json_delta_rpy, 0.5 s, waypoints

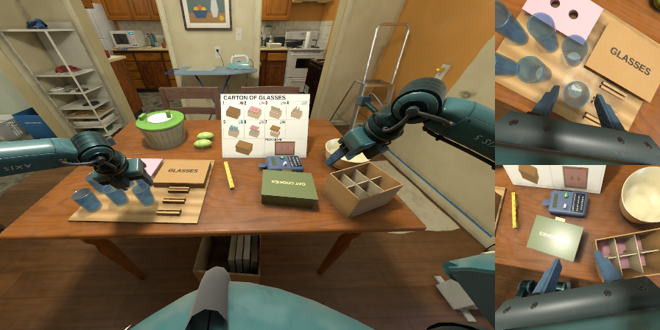R 439 -337 979, 41 9 -91, 22 -97 0, 62. L 546 284 867, 37 5 -93, 11 -99 -1, 66. Base. Head -9 40. Camera 113 -14 1267, 76 -12 -64, -16 -99 0

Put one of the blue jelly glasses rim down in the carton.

{"right": {"position": {"x": 0.1, "y": 0.0, "z": 0.0}}, "left": {"position": {"x": 9.5, "y": 2.0, "z": -36.5}, "rotation": {"roll": 0.0, "pitch": -0.1, "yaw": 0.0}}, "base": {"forward": 0.0, "left": 0.4, "turn_left": 0.0}}
